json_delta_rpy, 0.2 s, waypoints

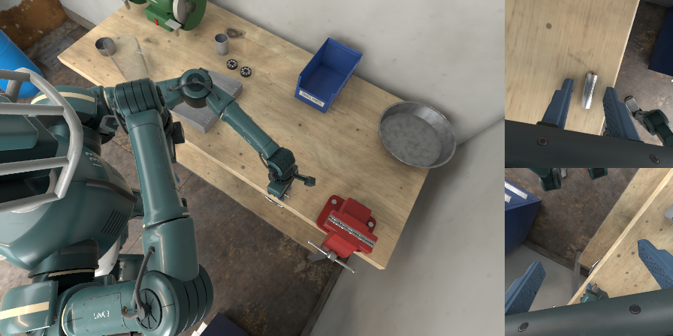R 283 55 1215, 0 0 -100, 0 100 0, 110. L 583 6 916, 15 -15 -98, -70 -71 0, 36. Camera 400 -237 1781, 10 37 -92, 98 -19 3

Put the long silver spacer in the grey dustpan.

{"right": {"position": {"x": 0.0, "y": -0.1, "z": -0.2}}, "left": {"position": {"x": 0.5, "y": 0.0, "z": -2.1}}}
